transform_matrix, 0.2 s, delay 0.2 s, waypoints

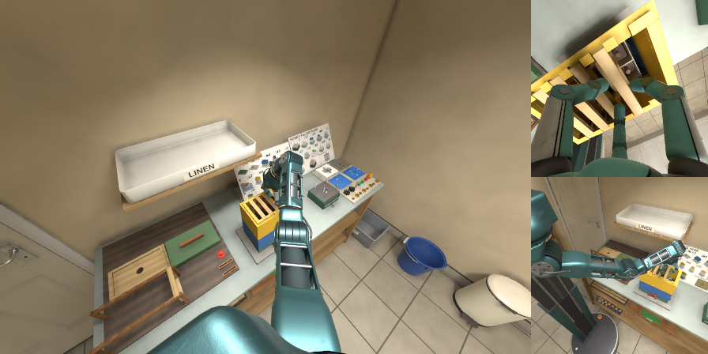R 429 488 1132, 11 1 -99, 50 -87 4, 39, tips 0 -27 152, 23 13 153, -27 15 153. Base. Head 55 42. Camera 80 69 1741, 43 61 -67, 82 -57 0
matrix: 0.862 0.496 0.108 0.429 0.498 -0.867 0.010 0.488 0.099 0.045 -0.994 1.132; gripper: 0.039; thumb: 0.000 -0.027 0.152; index: 0.023 0.013 0.153; middle: -0.027 0.015 0.153
base: 0.000 0.000 0.000
head: 0.959 0.732

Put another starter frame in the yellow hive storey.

matrix: 0.864 0.498 0.075 0.418 0.500 -0.866 -0.002 0.487 0.063 0.039 -0.997 1.154; gripper: 0.044; middle: -0.032 0.019 0.154
